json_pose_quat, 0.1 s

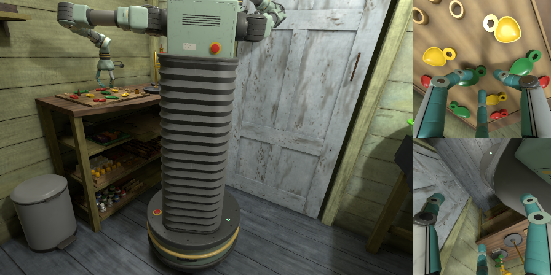R 239 -138 1171, 0 0 -100, 0 100 0, 142, tips 0 -82 147, 71 41 147, -71 41 147. L 277 591 872, 0 0 -100, -53 -85 0, 43, tips 0 32 146, 24 -14 146, -25 -14 146. Base. Camera -997 -95 1117, 92 5 -39, 8 -100 6
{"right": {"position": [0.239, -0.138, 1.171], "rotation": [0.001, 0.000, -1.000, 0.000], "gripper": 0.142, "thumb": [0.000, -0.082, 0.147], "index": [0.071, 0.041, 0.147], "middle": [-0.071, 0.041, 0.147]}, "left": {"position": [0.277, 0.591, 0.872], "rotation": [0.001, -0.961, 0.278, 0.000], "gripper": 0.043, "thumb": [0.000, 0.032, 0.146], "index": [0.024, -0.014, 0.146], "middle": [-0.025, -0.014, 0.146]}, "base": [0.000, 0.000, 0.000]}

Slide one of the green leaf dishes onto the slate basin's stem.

{"right": {"position": [0.238, -0.137, 1.171], "rotation": [0.001, 0.000, -1.000, -0.001]}, "left": {"position": [0.277, 0.591, 0.859], "rotation": [0.001, -0.960, 0.280, 0.000], "gripper": 0.044, "thumb": [0.000, 0.031, 0.147], "index": [0.027, -0.015, 0.146], "middle": [-0.026, -0.015, 0.146]}}
